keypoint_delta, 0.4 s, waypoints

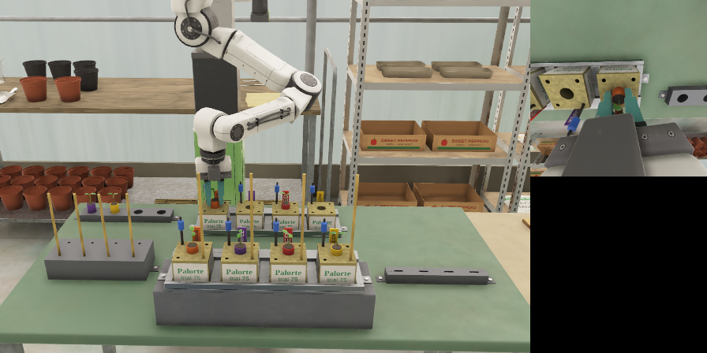R -142 646 1278, 0 100 0, -99 0 -14, 23. Base. Camera 738, 0 41 91, 100 0 0

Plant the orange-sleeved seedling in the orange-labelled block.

R500508501496500499505500500 B500500500
